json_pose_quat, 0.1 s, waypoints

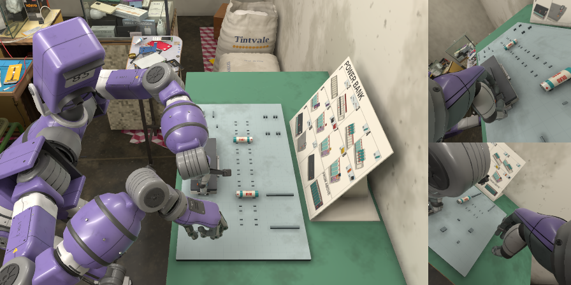R 476 -318 124, 1 0 -100, 98 17 1, 26, tips 15 27 124, 24 67 125, 6 67 126, -10 40 66. L 470 -88 31, 2 0 -100, -1 -100 0, 9, tips 18 -29 107, 18 -62 108, 6 -44 64, -10 -42 58. Base. Camera 509 -857 911, -1 73 -68, 100 0 -1
{"right": {"position": [0.476, -0.318, 0.124], "rotation": [0.004, 0.643, 0.766, 0.005], "gripper": 0.026, "thumb": [0.015, 0.027, 0.124], "index": [0.024, 0.067, 0.125], "middle": [0.006, 0.067, 0.126], "ring": [-0.010, 0.040, 0.066]}, "left": {"position": [0.470, -0.088, 0.031], "rotation": [0.002, 1.000, -0.003, 0.009], "gripper": 0.009, "thumb": [0.018, -0.029, 0.107], "index": [0.018, -0.062, 0.108], "middle": [0.006, -0.044, 0.064], "ring": [-0.010, -0.042, 0.058]}, "base": [0.000, 0.000, 0.000]}

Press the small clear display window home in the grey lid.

{"right": {"gripper": 0.025, "thumb": [0.015, 0.026, 0.124], "index": [0.024, 0.068, 0.125], "ring": [-0.010, 0.041, 0.065]}, "left": {"position": [0.470, -0.088, 0.037], "gripper": 0.010, "thumb": [0.017, -0.030, 0.107], "index": [0.018, -0.064, 0.108], "middle": [0.006, -0.044, 0.073], "ring": [-0.010, -0.041, 0.065]}, "base": [0.000, -0.001, -0.001]}
